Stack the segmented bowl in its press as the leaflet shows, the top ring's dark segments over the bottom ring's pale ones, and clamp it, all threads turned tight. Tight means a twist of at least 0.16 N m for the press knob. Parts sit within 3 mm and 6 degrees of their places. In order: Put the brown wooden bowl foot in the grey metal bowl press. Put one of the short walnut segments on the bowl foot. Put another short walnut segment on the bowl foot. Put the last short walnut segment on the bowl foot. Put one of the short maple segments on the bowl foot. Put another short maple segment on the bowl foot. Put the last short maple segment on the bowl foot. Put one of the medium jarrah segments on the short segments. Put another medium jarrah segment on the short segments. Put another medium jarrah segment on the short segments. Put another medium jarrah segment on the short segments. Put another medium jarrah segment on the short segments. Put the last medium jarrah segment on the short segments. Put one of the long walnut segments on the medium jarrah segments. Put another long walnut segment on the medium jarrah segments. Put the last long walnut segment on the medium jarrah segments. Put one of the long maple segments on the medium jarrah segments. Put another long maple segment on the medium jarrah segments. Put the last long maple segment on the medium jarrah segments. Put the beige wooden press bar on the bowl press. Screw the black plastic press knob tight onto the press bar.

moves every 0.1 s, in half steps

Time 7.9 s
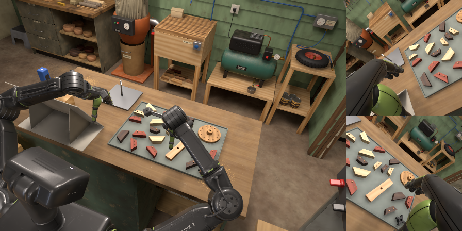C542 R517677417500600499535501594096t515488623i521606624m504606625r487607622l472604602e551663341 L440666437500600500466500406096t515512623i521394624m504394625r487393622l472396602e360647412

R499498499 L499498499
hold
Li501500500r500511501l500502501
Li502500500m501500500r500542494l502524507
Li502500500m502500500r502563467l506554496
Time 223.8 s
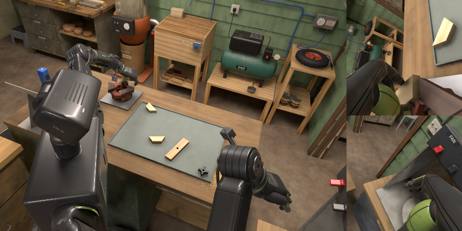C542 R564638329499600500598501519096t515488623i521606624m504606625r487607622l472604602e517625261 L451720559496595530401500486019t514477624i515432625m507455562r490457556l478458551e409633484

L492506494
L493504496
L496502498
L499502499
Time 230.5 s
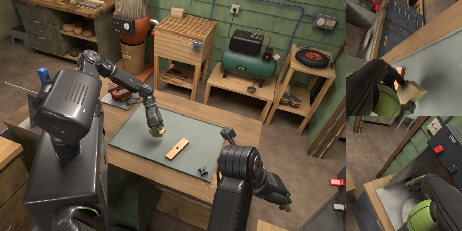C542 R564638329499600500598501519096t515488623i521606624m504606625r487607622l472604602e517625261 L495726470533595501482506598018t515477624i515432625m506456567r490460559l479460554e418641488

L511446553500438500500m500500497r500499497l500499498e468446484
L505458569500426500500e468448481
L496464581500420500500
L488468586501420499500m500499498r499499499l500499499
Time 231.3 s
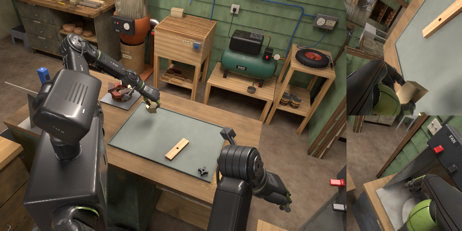C542 R564638329499600500598501519096t515488623i521606624m504606625r487607622l472604602e517625261 L487713508512595529403505522018t515477624i515432625m506455563r490458556l478458551e407620479

L428480593501420501500
L415484588501422501500
L406486584501422501500
L397486575503422500500
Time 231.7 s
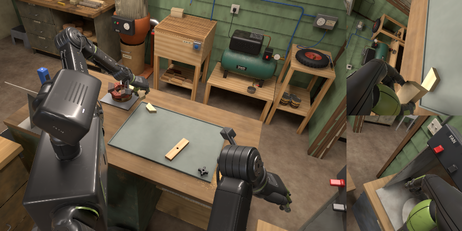C542 R564638329499600500598501519096t515488623i521606624m504606625r487607622l472604602e517625261 L470711526495595531404505471019t515477624i515432625m506455562r490457556l478458551e407611474

L391490565503422500500
L385494553500424500500e527470491
L384498546501428501500
L393504535501436501500
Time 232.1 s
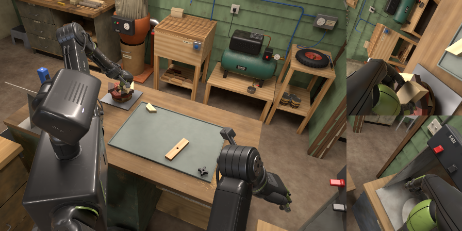C542 R564638329499600500598501519096t515488623i521606624m504606625r487607622l472604602e517625261 L445710539479595524436505423019t515477624i515432625m506455562r490457556l478458551e411605472

L409512520499446501500
L435524509500462503500
L463532502501478501500
L483522500
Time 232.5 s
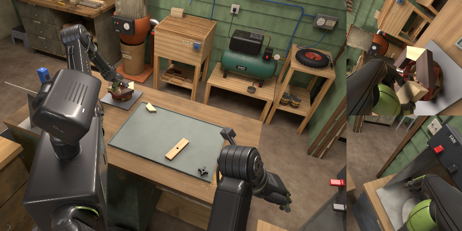C542 R564638329499600500598501519096t515488623i521606624m504606625r487607622l472604602e517625261 L430716542472595516463505407019t515477624i515432625m506455562r490457556l478458551e413607474

L496506498500498500500
hold
hold
hold
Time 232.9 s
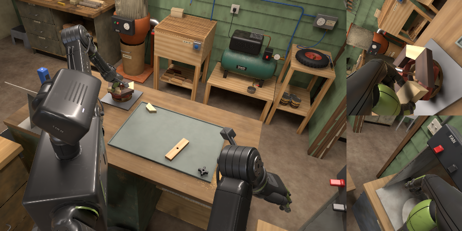C542 R564638329499600500598501519096t515488623i521606624m504606625r487607622l472604602e517625261 L430716542472595516463505407019t515477624i515432625m506455562r490457556l478458551e413608474

hold
L500500500500500503500
L501502501500500506500
L501506501500500506500
